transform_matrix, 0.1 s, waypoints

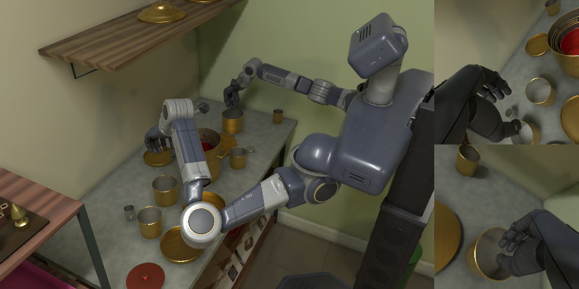R 709 -310 129, -10 1 -100, 99 -3 -10, 9, tips 15 35 125, 21 58 125, 4 59 125, -13 59 122, -28 61 109. L 539 268 289, 0 0 -100, -97 24 0, 43, tips 15 -18 124, 21 -75 125, 4 -76 125, -12 -76 122, -28 -78 110. Base. Camera -154 879 970, 51 -63 -58, -78 -62 -1
right matrix: 0.035 0.994 -0.099 0.709 0.999 -0.034 0.008 -0.310 0.004 -0.099 -0.995 0.129; gripper: 0.009; thumb: 0.015 0.035 0.125; index: 0.021 0.058 0.125; middle: 0.004 0.059 0.125; ring: -0.013 0.059 0.122; little: -0.028 0.061 0.109
left matrix: -0.243 -0.970 0.001 0.539 -0.970 0.243 -0.001 0.268 0.001 -0.001 -1.000 0.289; gripper: 0.043; thumb: 0.015 -0.018 0.124; index: 0.021 -0.075 0.125; middle: 0.004 -0.076 0.125; ring: -0.012 -0.076 0.122; little: -0.028 -0.078 0.110
base: 0.000 0.000 0.000

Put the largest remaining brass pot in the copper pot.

right matrix: 0.031 0.995 -0.098 0.708 1.000 -0.031 0.003 -0.311 0.000 -0.098 -0.995 0.120; index: 0.021 0.059 0.126; ring: -0.013 0.060 0.122
left matrix: -0.238 -0.971 -0.001 0.539 -0.971 0.238 0.002 0.269 -0.002 0.002 -1.000 0.289; thumb: 0.015 -0.017 0.124; ring: -0.012 -0.077 0.122; little: -0.028 -0.079 0.110
